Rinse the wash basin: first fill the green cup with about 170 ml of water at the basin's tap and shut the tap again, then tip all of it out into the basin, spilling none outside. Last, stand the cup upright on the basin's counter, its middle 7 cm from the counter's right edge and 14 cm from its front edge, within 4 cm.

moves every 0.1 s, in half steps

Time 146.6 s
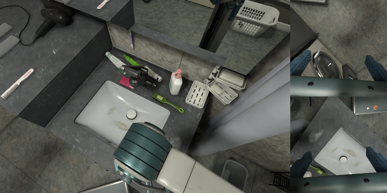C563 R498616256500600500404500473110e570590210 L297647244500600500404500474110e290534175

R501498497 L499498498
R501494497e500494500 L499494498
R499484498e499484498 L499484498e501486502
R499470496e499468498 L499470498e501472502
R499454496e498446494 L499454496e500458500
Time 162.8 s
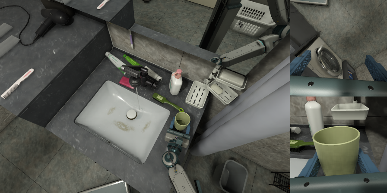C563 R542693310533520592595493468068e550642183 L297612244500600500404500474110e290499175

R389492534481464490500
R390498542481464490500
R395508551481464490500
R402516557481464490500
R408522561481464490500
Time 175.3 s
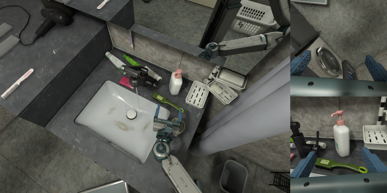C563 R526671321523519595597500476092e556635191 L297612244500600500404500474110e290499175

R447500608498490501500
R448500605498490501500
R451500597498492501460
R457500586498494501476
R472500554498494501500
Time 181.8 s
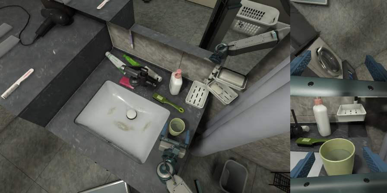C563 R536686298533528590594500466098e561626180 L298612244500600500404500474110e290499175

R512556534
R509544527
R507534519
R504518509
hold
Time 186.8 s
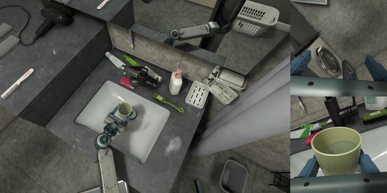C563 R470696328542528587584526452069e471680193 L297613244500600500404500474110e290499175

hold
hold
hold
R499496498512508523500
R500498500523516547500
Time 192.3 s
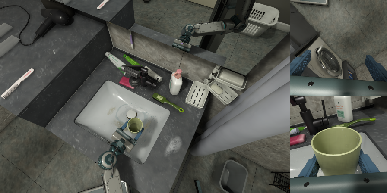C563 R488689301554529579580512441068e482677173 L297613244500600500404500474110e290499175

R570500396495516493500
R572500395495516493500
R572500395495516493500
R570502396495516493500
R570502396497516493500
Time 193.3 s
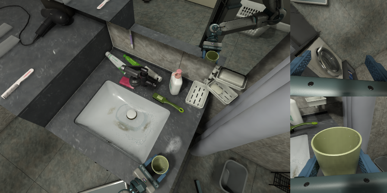C563 R517691257572528563566500425068e509657141 L297612244500600500404500474110e290499175

R523524465499506498500
R508526484
R502518495
hold
hold
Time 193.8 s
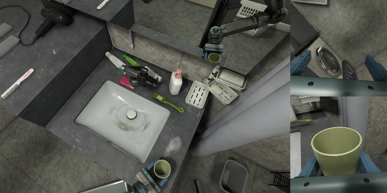C563 R519695255574528562564499423068e510656139 L297613244500600500404500474110e290499175

hold
R501500497500500500530
hold
hold
hold
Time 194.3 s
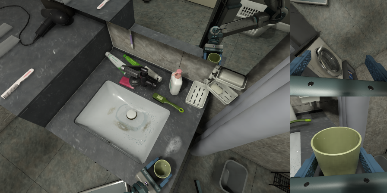C563 R519695254574528562564499423089e510656139 L297613244500600500404500474110e290499175

R502500499
hold
R500494500501500502512
R499472496
R494444491
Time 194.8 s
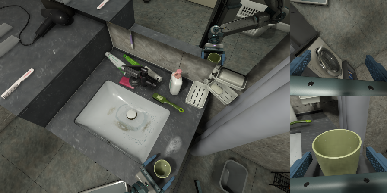C563 R519692254574528562564500423110e510655139 L297613244500600500404500474110e290499175

R492422490
R489410489
R491404489
R491404489
R492410490
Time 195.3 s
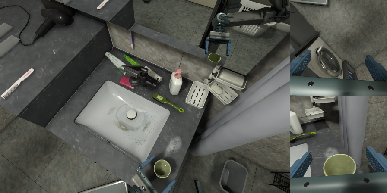C563 R516672252573528562564500423110e514652137 L297613244500600500404500474110e290499175

R492422490
R495448493
hold
hold
hold
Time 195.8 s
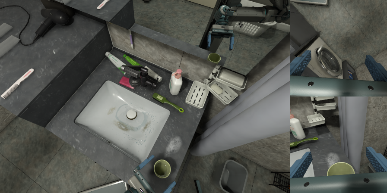C563 R515664251574528562564500423110e515651137 L297613244500600500404500474110e290499175

hold
hold
hold
hold
R499498498
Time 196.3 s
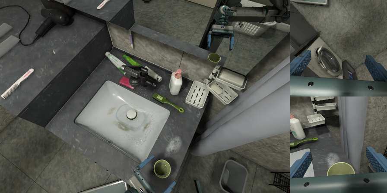C563 R515664251574528562564500423110e515651137 L297613244500600500404500474110e290499175

hold
hold
hold
hold
hold
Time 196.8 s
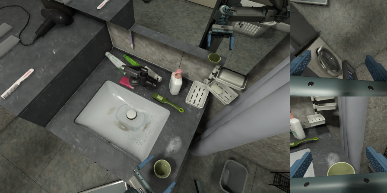C563 R515664251574528562564500423110e514651136 L297613244500600500404500474110e290499175

hold
hold
hold
hold
hold
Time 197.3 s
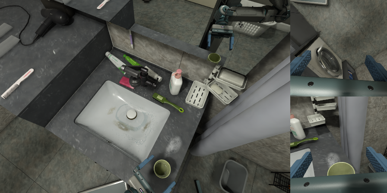C563 R515664251574528562564500423110e514651136 L297613244500600500404500474110e290499175

hold
hold
hold
hold
hold
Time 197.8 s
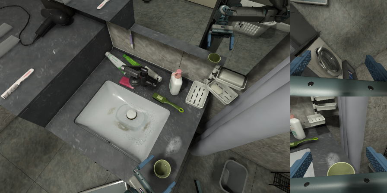C563 R515664251574528562564500423110e514651136 L297613244500600500404500474110e290499175

done
